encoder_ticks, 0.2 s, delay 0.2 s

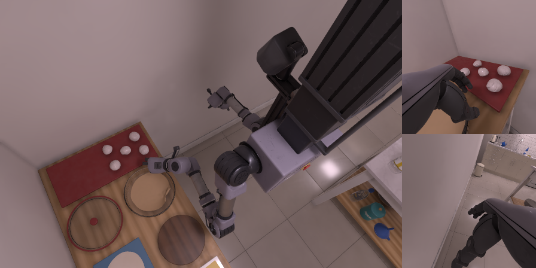R joints 23 -11 65 136 82 -68, 562 -171 824, 31 6 -95, -14 -98 -11, 96, tips 15 -12 123, 26 105 124, 5 106 125, -16 106 122, -40 102 103. L joints -25 11 122 -27 -62 82, 372 383 955, 40 -7 -91, -46 -88 -13, 44, tips 15 -18 125, 23 -76 125, 5 -77 125, -11 -40 66, -27 -37 59. Torso joints 567. Base. Camera -132 549 2242, 35 -32 -88, -54 -84 8
2309,1926,2788,3597,2976,1280,96,15,-12,123,26,105,124,5,106,125,-16,106,122,-40,102,103,1758,2177,3437,1745,1348,2985,44,15,-18,125,23,-76,125,5,-77,125,-11,-40,66,-27,-37,59,567,0,0,2048

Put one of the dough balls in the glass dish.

2309,1926,2788,3597,2976,1279,96,15,-12,123,26,105,124,5,106,125,-16,106,122,-40,102,103,1828,2180,3307,1689,1466,3201,78,15,2,125,25,-94,125,5,-94,125,-11,-40,66,-27,-38,59,567,0,0,2048
